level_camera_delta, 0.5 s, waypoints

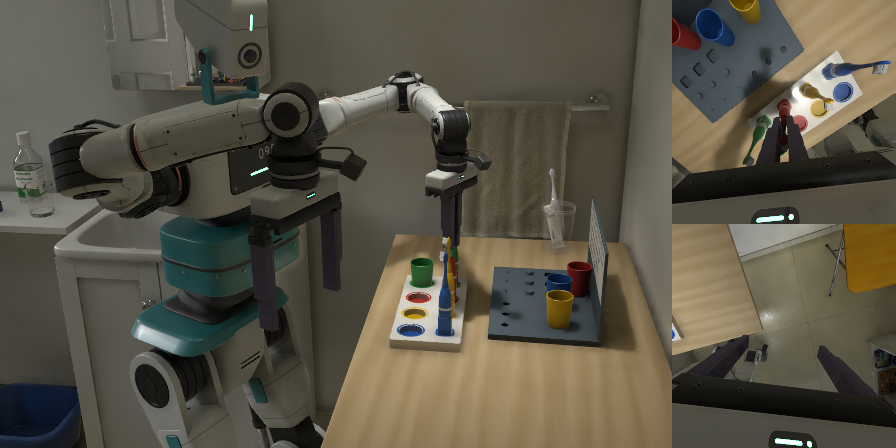R -63 472 977, 0 100 0, -58 0 -82, 128. L 226 656 1624, 0 100 0, -66 0 -75, 11. Base. Camera 816, -1 35 94, 100 4 0

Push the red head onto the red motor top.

R500500500 L500512500500500500489 B500500500
